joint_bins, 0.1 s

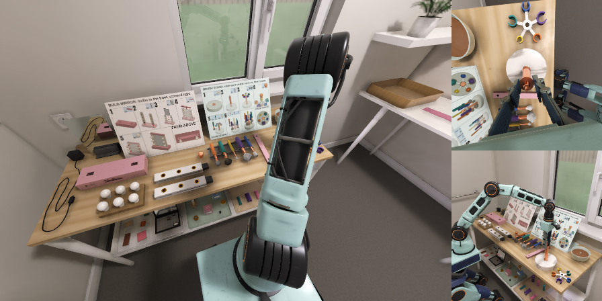R joints 31 37 -20 74 13 71 -151, 452 -399 167, 0 0 -100, -98 -17 0, 32. Torso joints 267. Base. Head -18 47. Camera -3 109 624, 65 -21 -73, -31 -95 0

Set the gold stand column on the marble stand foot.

128 129 128 128 128 127 128 31 128 128 128 128 128 128
